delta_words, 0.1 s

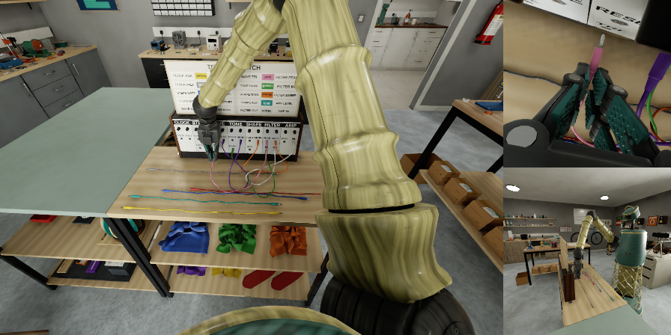R -164 549 727, 0 100 7, 100 0 -6, 8. Base. Head -37 40. Camera 622, 0 65 76, 100 0 0

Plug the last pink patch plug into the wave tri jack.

R right 1 down 2 away 6 close 8
